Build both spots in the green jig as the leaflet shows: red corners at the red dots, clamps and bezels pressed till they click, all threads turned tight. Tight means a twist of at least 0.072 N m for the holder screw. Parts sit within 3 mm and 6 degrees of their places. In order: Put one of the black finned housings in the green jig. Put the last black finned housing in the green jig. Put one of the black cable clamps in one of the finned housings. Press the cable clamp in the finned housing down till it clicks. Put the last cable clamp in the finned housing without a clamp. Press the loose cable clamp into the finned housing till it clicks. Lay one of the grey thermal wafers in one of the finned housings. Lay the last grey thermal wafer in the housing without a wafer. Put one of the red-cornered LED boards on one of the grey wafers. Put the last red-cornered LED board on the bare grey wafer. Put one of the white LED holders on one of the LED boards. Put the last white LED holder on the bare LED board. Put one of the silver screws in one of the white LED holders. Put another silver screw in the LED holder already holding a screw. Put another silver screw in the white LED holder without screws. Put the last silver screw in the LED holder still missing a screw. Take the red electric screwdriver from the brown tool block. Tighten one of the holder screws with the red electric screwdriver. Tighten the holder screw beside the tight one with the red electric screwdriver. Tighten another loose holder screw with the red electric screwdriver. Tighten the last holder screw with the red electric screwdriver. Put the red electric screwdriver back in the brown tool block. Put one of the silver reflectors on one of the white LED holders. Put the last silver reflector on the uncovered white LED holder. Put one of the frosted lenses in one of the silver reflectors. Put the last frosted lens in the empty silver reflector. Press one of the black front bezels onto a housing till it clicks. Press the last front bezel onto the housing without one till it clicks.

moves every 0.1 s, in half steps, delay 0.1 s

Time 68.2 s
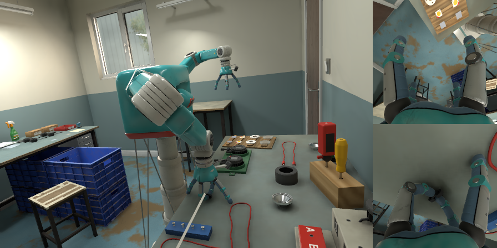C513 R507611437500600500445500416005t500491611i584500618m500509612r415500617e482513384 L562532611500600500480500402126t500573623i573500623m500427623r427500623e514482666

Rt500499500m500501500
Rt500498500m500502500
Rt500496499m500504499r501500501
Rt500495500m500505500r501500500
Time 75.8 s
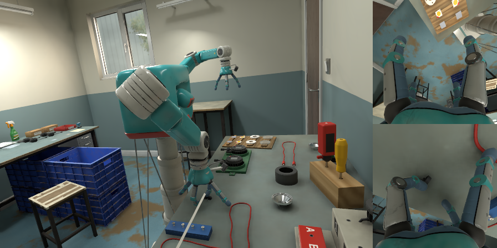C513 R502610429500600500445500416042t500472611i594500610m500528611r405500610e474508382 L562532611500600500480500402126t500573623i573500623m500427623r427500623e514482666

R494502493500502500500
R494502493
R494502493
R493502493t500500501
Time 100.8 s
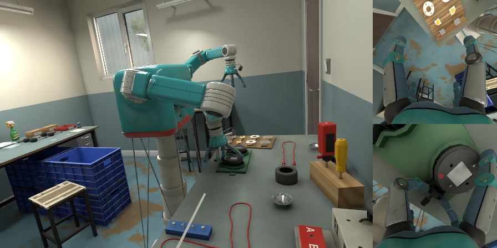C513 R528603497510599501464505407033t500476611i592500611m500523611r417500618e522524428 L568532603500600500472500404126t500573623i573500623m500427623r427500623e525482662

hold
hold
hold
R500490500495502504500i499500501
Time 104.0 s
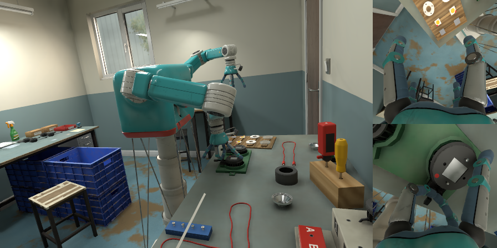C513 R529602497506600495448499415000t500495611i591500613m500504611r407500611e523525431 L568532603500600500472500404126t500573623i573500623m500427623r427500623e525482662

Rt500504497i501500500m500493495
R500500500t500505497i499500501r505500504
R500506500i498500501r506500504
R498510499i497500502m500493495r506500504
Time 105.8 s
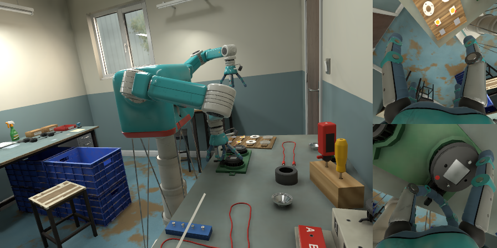C513 R529603497507600495447499415000t500496610i591500613m500505610r425500622e523526431 L567532603500600500472500404126t500573623i581500619m500427623r419500619e525482662

Li511500492r489500492
Li509500493r491500493
Rm500493496 Li506500495r494500495
Rt500503498m500494496
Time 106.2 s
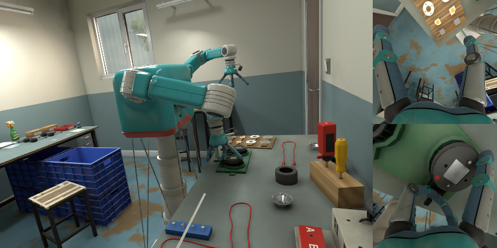C513 R529603497507600495447499415000t500496610i591500613m500505610r425500622e523526431 L567532603500600500472500404126t500573623i594500610m500427623r406500610e525482662

R499502496i494500504m500493496 L500500500t500492500m500509500
R499484496 L499506498t500488500m500512500
R497466489m500492496 L497512497500502500500t500489500m500511500
R493452475t500504498i494500504 L493518496499504498500t500491499m500510499
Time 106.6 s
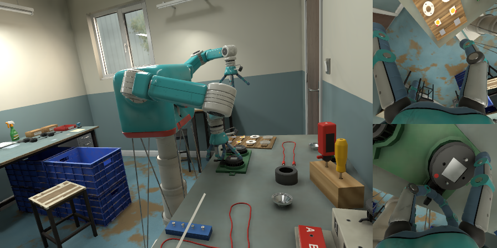C513 R528599496506600495447499415000t500495610i586500616m500504610r425500622e523523429 L568534603500600500471500404110t500562623i596500608m500438624r404500608e525482662

R486446448502500501500i494500503 L492526494t500493500m500511500
R481442416i494500503 L491534492499504498500t500494500m500511500
R477444394501500504500i494500503 L493540490499506498500t500495500m500512500
R472448385501500504500i495500503 L491546490499506496500t500494500m500512499
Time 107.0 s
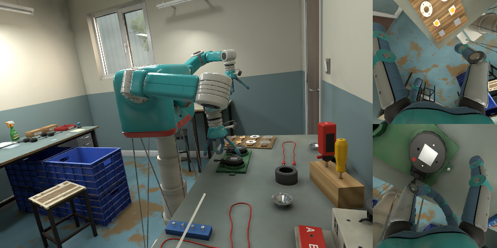C513 R526589483506600496448500415000t500495611i580500619m500504611r425500622e519516418 L566540602501600500469500405093t500555623i596500608m500449623r404500608e526483662

R471452381501500504500e400438396 L489552491499504496500t500493500m500512495
R470456379501500504500t500502499i499500500m500496498r498500499e387434408 L489556491499504496500t500492500m500512492
R470460378501500504500i504500498m500497498r494500497e375438423 L490558488497506497500t500492499m500513489
R470464378502500506500t500501499i507500496r492500496e364446434 L490558488498506499500t500492497m500511492
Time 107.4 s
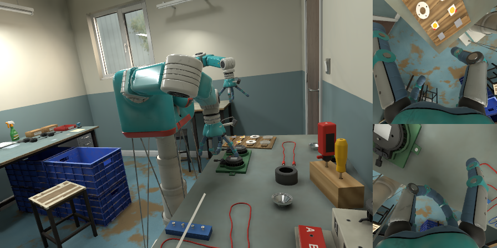C513 R520580457503600498448500415000t500495611i576500621m500504611r424500622e498502396 L565552599504600499465500406069t500547623i596500608m500464618r404500608e527485662

R470466378t500501498i507500496r492500496e363450453 L491556490499504498500t500492495m500510495
R470470378503502503500i505500497 L491558490499504496500t500490492m500503498
R471478381503500503500i504500498r497500498 L491558492499504496500t500488490m500504499
R473486387501500504500m500497498r498500498 L491558492499506498500t500489493
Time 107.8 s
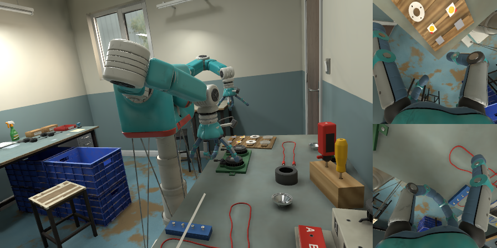C513 R513573427501600500447501415000t500494611i584500617m500504611r416500617e461490385 L563567597506600498461500408046t500533615i596500608m500474611r404500608e532491661

R479498410501500504500 L491558492499506498500t500492496m500502500
R487510443 L493558492t500498501m500504499
R491512471 L491558492498504499500t500495499i496500503m500515492r504500503
R497506490m500498498r499500500 L491558492497504497500t500501499i500500501m500500501r500500501
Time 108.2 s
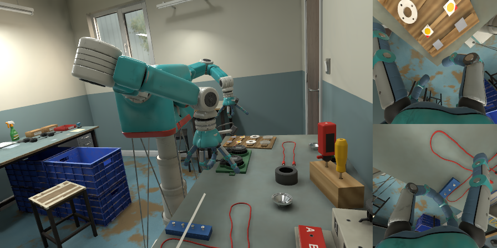C513 R510574413499600501447500415000t500494611i586500616m500504611r415500616e452488385 L562578595506600497459500409036t500527612i596500608m500477610r404500608e536497660

L491556492499504496500t500496498m500500501
L494556493499504498500t500499500i502500498m500492504r498500498e519532488
L494552493499504498500t500499500e518530490
Rt500501499 L494544493499504498500m500497501
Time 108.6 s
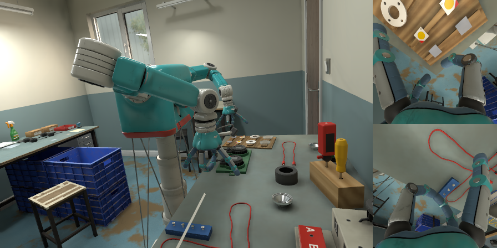C513 R510575413499600500447500415000t500494611i586500616m500505611r413500616e451489385 L561591593508600496456500410032t500524611i595500609m500478611r405500609e539505658

L494538495499502498500
L497530497499502498500
L497524497
L498516499
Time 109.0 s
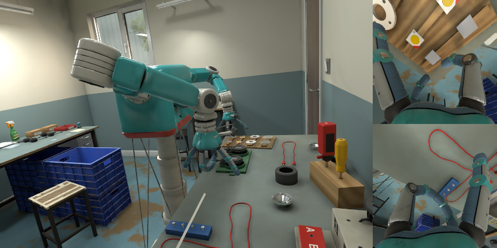C513 R510575413499600500447500415000t500494611i586500616m500505611r414500616e451489385 L560600592509599495454500411035t500524611i596500608m500476611r404500608e542512657

L498510499
hold
hold
hold
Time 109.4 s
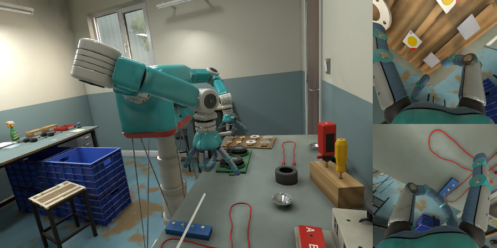C513 R510575413499600500447500415000t500494611i586500616m500505611r414500616e451489385 L560602592509599495454500411035t500524611i596500608m500476611r404500608e542513656

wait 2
L508510498
L515522495499502498500
L513528496
L506524498
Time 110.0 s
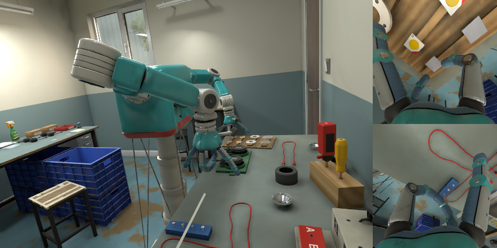C513 R510575413499600500447500415000t500494611i586500616m500505611r414500616e451489385 L562606591510599495453500412035t500524611i596500608m500476611r404500608e543516655

L500514500
hold
hold
Lt500495500m500504500
Lm500505500
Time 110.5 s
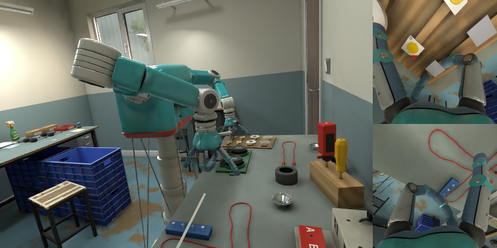C513 R510575413499600500447500415000t500494611i586500616m500505611r414500616e451489385 L562608591510599495453500412033t500523611i596500608m500477611r404500608e543517654

Lt500495500
Lt500496500m500505500
Lm500505500
Lt500497500m500505500
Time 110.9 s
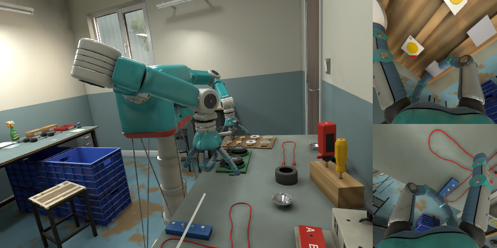C513 R510575413499600500447500415000t500494611i586500616m500505611r414500616e451489385 L562608591510599495453500412023t500518611i596500608m500481611r404500608e543517654

Lt500500499m500502499
Lt500499498i499500501m500503498r501500502
Lt500497498i498500502m500505497r502500502
Li497500503m500504498r504500503
Li496500503r505500504
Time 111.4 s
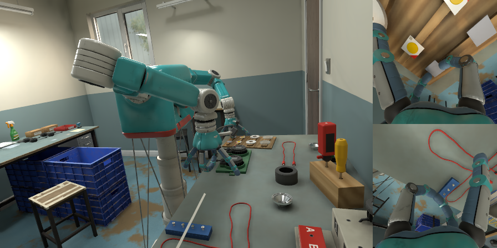C513 R510575413499600500447500415000t500494611i586500616m500505611r414500616e451489385 L562608591510599495453500412023t500519611i595500610m500482611r406500610e543517654

Li495500504r505500504
L500498500
Li497500503r504500503
Rt500502499 Li497500503r504500503
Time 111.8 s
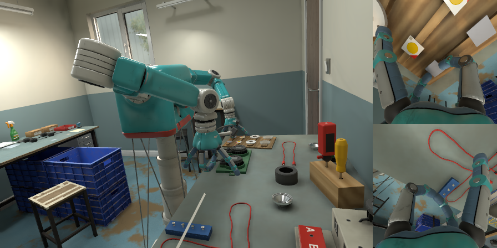C513 R510575413499600500447500415000t500494611i586500616m500505611r414500616e451489385 L562608591510599495453500412023t500518611i590500613m500482611r410500613e543517654

Li496500503
L502498499i499500501
Li501500499
Li501500499
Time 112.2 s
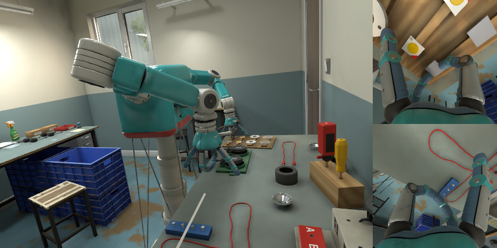C513 R510575413499600500447500415000t500494611i586500616m500505611r414500616e451489385 L562608591510599495453500412023t500518611i588500615m500482611r413500616e543517654

Li502500499
hold
Rt500501499 L499492498
L498478492
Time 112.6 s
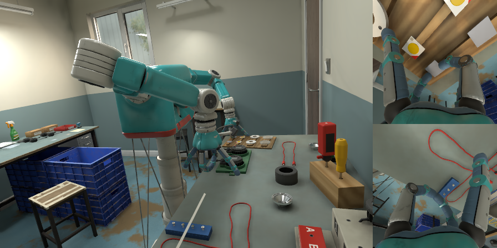C513 R510575413499600500447500415000t500494611i586500616m500505611r414500616e451489385 L563607591510599495453500412023t500518611i588500615m500482611r414500616e544517654

L494464475501498502500
L490456445503498503500
L487454414506496505500
R499498498 L485456394507494504500
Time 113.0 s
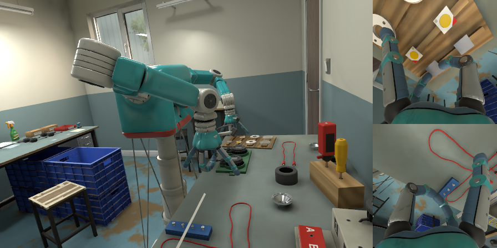C513 R510574413500600500447500415000t500494611i586500616m500505611r414500616e451489385 L561600582508600496454500411023t500518611i589500615m500482611r414500616e547517652

L483462386507494504500e571532395
L482466382507496504500e567526382
L481470380507496504500
L482474378508494506500
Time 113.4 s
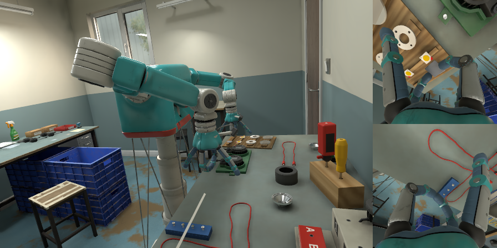C513 R510575413500600500447500415000t500494611i586500616m500505611r414500616e451488385 L557592554504600503458504409023t500518611i589500615m500482611r414500616e564525623

L482482382506494505500
L482490391506494505500
L485500415505496503500
L490510445502498501500
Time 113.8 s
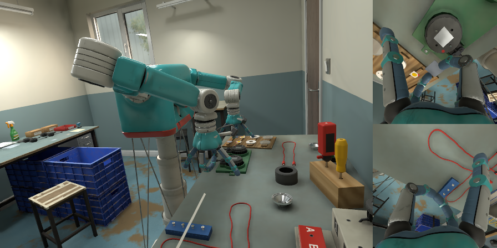C513 R510575413499600500447500415000t500494611i586500616m500505611r414500616e451489385 L553590531500600508462507408023t500518611i589500615m500482611r414500616e568529597

L494512473
hold
L500500500
hold
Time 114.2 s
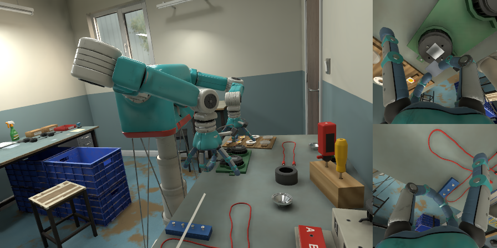C513 R510575413499600500447500415000t500494611i586500616m500505611r414500616e451489385 L553592527500600508462508408023t500518611i589500615m500482611r414500616e568530593

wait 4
L498496501
hold
hold
Rm500497498 L498498501
hold
L498500499
Rt500502499 L501508489500498500500
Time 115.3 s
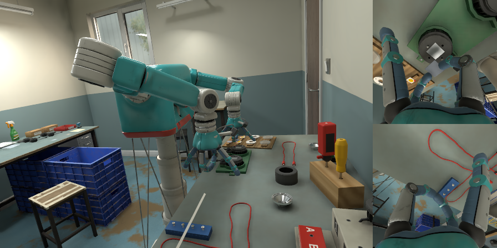C513 R510575413499600500447500415000t500494611i586500616m500504611r414500616e451489385 L553592528500600508462507408023t500518611i589500615m500482611r414500616e568530594

L507518481
L507524481501498502500
L504524486
L500520494500498500500
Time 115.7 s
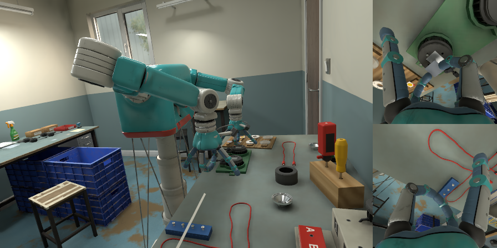C513 R510575413499600500447500415000t500494611i586500616m500504611r414500616e451489385 L554596524499600508463508407023t500518611i589500615m500482611r414500616e567532591

L499516498
Rt500501499
Rm500498498
L499498498
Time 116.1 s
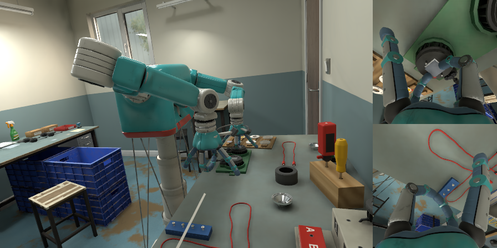C513 R510575413499600500447500415000t500494611i586500616m500504611r414500616e451489385 L554600524499600509464508407023t500518611i589500615m500482611r414500616e566534589

L501498496
L501498496
L501496496
hold
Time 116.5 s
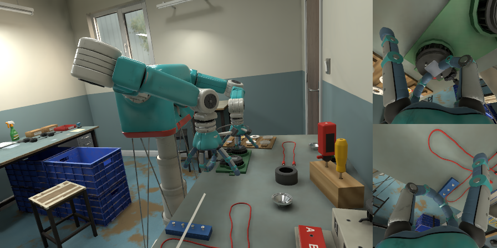C513 R510575413499600500447500415000t500494611i586500616m500505610r414500616e451489385 L554600523499600508464508407023t500518611i589500615m500482611r414500616e566534589

hold
hold
Lt500498499i501500499m500504498
Lt500499500i501500500m500501500
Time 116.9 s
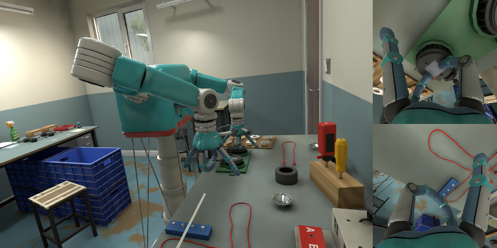C513 R510575413499600500447500415000t500494611i586500616m500505610r414500616e451489385 L555600523499600508464508407023t500518611i589500615m500482612r414500616e566534589

Lt500501500m500499500
Lt500503500i501500499m500498500
Lt500504500m500496500
Lt500504500i502500499m500496500r497500498
Li505500496r494500496
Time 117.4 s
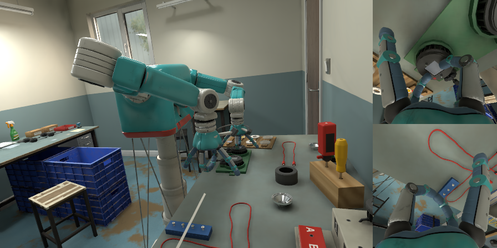C513 R510575413499600500447500415000t500494611i586500616m500505610r414500616e451489385 L555599522499600508464507407027t500520611i589500615m500480612r414500616e566534589

Li506500496r492500494
Li505500496m500499499
Lr496500497
Li502500498r497500497
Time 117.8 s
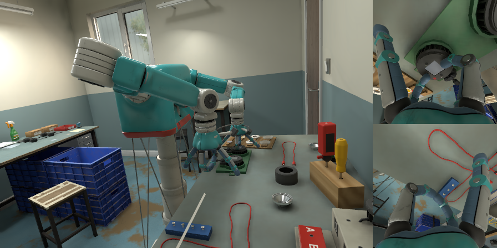C513 R510575413499600500447500415000t500494611i586500616m500505610r414500616e451489385 L555599522499600508464508407032t500523611i595500610m500477611r407500611e566534589

hold
hold
L499482504i502500498
L498466515499502498500t500501500m500499500
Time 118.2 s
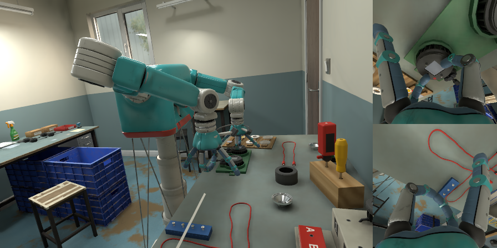C513 R510575413499600500447500415000t500494611i586500616m500505610r414500616e451489385 L555599522499600508464508407032t500523611i595500610m500477611r404500609e566534589

L494462543497504497500
L491470576494504495500
L489482602493506496500t500501500
L487494619492508494500
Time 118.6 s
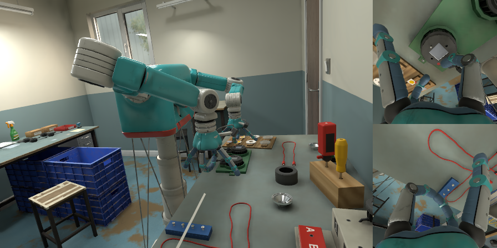C513 R510575412499600500447500415000t500494611i586500616m500505610r414500616e451489385 L554593531502600506462506408034t500524611i594500610m500476611r404500608e568530598

L487506623492510494500
L486516621492510494500
L487522610492508494500
L489526595494506495500
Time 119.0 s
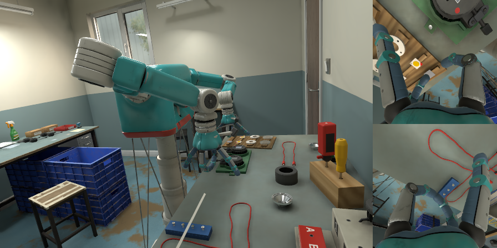C513 R510575413499600500447500415000t500494611i586500616m500505610r414500616e451489385 L551595560507600498456502410035t500524611i594500610m500476611r404500608e559525633

L492528565495504497500
Rt500502499 L496526537
L498514515
hold
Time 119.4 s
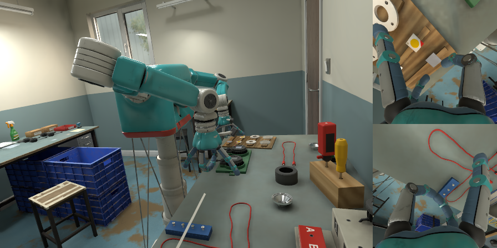C513 R510575413499600500447500415000t500494611i586500616m500505610r414500616e451489385 L550600572509599495453500412035t500524611i594500610m500476611r404500608e553524643

hold
L498498501
Rt500501499
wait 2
L505512494
L508528491
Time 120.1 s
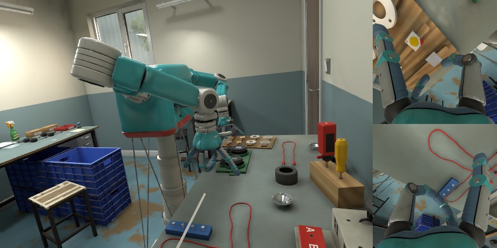C513 R510575413499600500447500415000t500494611i586500616m500505610r414500616e451489385 L550601572509599495453500412035t500524611i594500610m500476611r404500608e553525643

L507532494
L503526497
L499514498
hold
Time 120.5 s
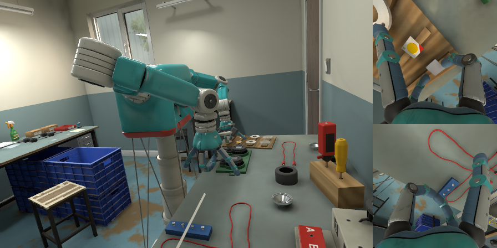C513 R510575413499600500447500415000t500494610i586500616m500505610r414500616e451489385 L552607571509599495453500412035t500524611i594500610m500476611r404500608e553529641

hold
Lt500495500i502500498m500505500
hold
hold
Lt500496500m500505500
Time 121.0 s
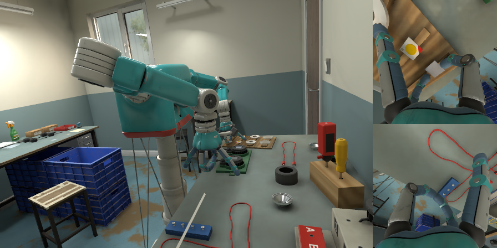C513 R510575413499600500447500415000t500494610i586500616m500505610r414500616e451489385 L552608571509599495453500412027t500520611i594500610m500480611r404500608e553529641

Lm500504500
Lt500497500m500504500
Lt500500499i502500498m500502499
Li499500500m500503498r503500503
Lt500498498i499500501m500505497r504500504
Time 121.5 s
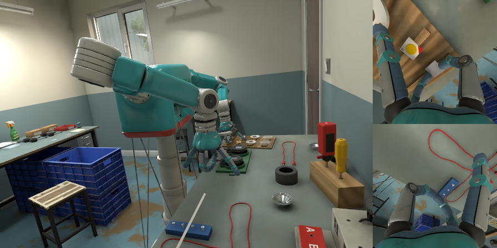C513 R510575413499600500447500415000t500494610i586500616m500505610r414500616e451489385 L552608571509599495453500412023t500518611i594500611m500482611r404500608e553529641

Li498500501m500504498r505500504
Lr504500503
Li499500500
Li496500503r504500503
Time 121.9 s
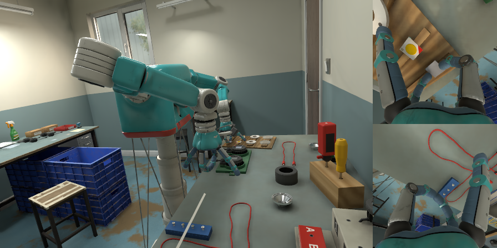C513 R510575413499600500447500415000t500494610i586500616m500505610r414500616e451489385 L552608571509599495453500412023t500519611i591500613m500482611r409500613e553529641

L499490498
L498476492
L496462472
L492456444502498501500e537500443
